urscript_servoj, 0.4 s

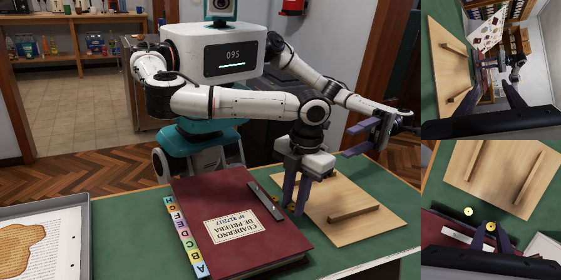R joints 90 18 -91 73 -90 89 -42, 542 -87 50, 0 0 -100, 99 11 0, 26. L joints 37 46 -31 75 140 -81 4, 495 168 134, 0 -100 -5, -1 -5 100, 64. Torso joints 326. Base. Camera 907 -564 536, -74 48 -48, 53 85 2
servoj([1.5755, 0.3183, -1.5839, 1.2687, -1.5656, 1.5586, -0.7299]) # right
rq_move(204) # right
servoj([0.6427, 0.8012, -0.5452, 1.3019, 2.4422, -1.4206, 0.0611]) # left
rq_move(128) # left
set_torso([0.326])
set_base([0.000, 0.000, 0.0000])

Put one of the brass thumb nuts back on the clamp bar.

servoj([1.6202, 0.3183, -1.5511, 1.2656, -1.5392, 1.6166, -1.4661]) # right
rq_move(222) # right
set_base([0.000, 0.000, -0.0003])
